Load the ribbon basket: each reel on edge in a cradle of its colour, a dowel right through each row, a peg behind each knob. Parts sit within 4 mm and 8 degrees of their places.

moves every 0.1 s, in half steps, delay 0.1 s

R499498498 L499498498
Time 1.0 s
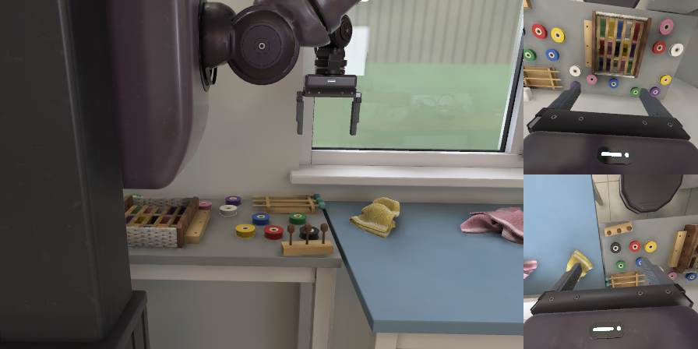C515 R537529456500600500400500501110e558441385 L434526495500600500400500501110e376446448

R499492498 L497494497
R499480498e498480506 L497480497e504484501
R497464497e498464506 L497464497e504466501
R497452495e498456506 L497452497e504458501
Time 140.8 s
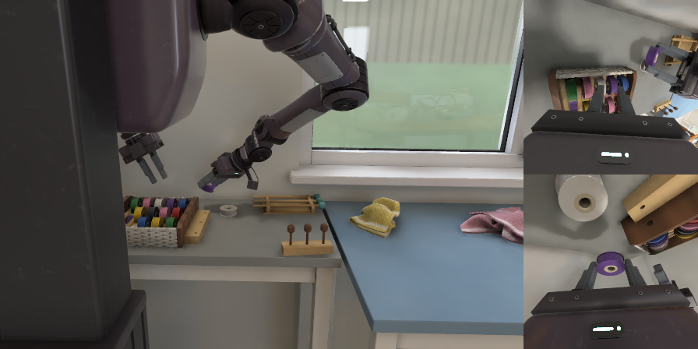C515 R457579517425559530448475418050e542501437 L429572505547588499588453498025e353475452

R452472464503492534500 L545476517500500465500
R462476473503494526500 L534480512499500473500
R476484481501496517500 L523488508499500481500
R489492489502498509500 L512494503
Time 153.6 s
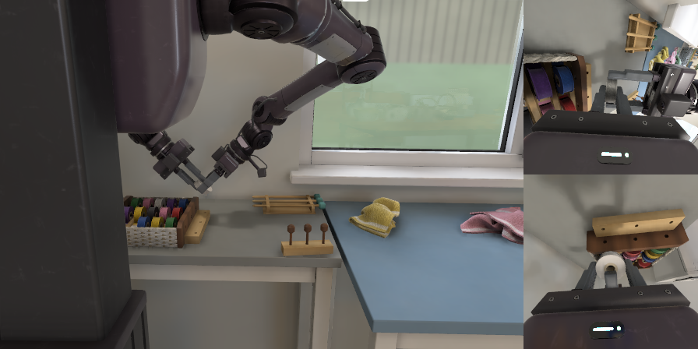C515 R459574494429571502497500400050e548487438 L460573494571571498571429499018e358487452

hold
hold
R513488497501500498500
R536470498501500496500
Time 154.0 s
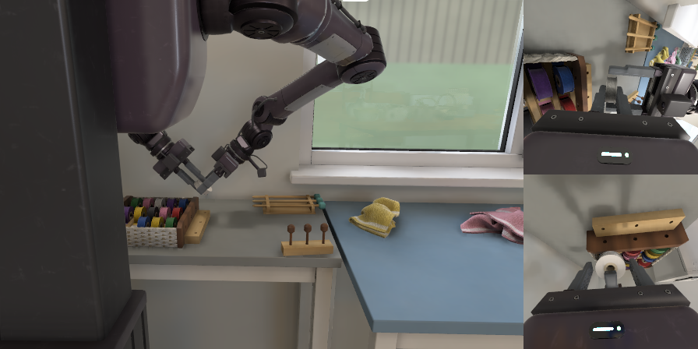C515 R459574494429571502497500400067e548487438 L460573494571571498571429499018e358487452

R562470503501500490500e518464495 L493498490501500504500
R584488511500498479500 L477498477501500513500
R597506517499498473500 L463500469500500521500
R600518520499498473500 L453500462501500527500e489466503
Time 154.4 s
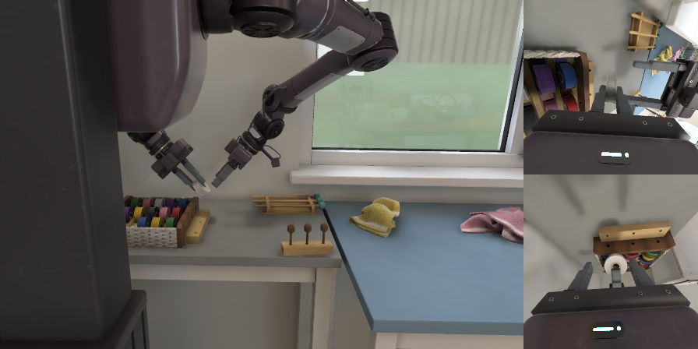C515 R472570495436577502498500400067e552480436 L458573492568574498574432498018e356486452

R600524520501498473500 L447500458500500529500e491464504
R600524522501498473500 L445498458500500529500e491466502
R600524522499498473500 L446498456500500529500e492468500
R598524519499498473500 L446498456500500529500
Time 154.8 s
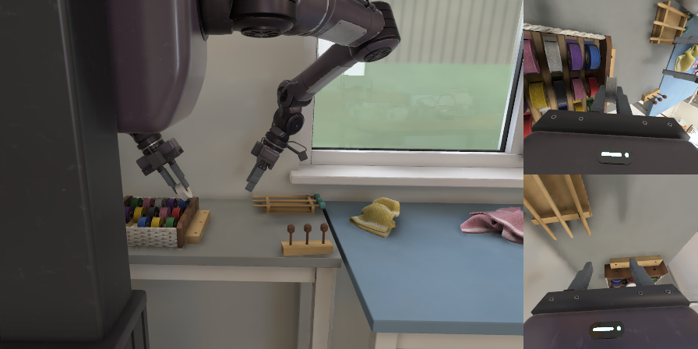C515 R495575500453588501499501400067e552476437 L446573484551586499586449498018e352478452

R598524519501498473500 L445498458500500529500
R600524522501498473500 L448498456500500529500
R600524522502498471500e470496527 L448498456500500529500
R600524522502498471500e466500526 L445500458500500529500
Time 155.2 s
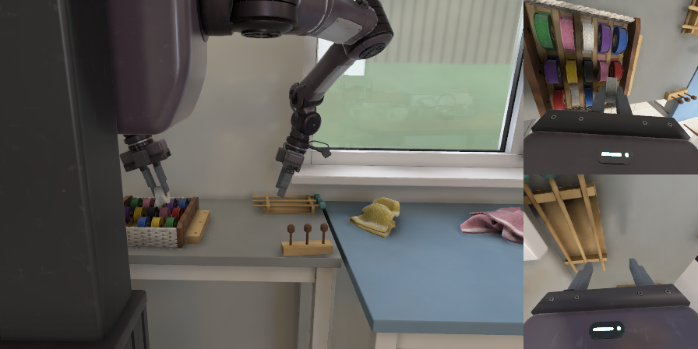C515 R518581505471596500501500400067e549475440 L435573474530595500595470498018e351472452

R599522524501498473500e464520523 L446502456500500529500
R600522520499498473500e461534522 L448502456500500529500
R586518518501500475500e462536518 L456508465499500525500
R559514510501500482500 L471514477500500516500
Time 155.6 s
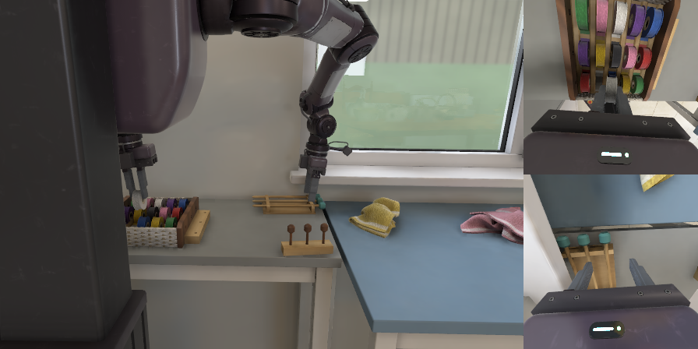C515 R541586510491600500503500400067e543478445 L423573465508600500600492498018e353468453

R532508505501498490500 L485512487500500508500
R510500501 L493506494
hold
R497496495 L499498498500500500500
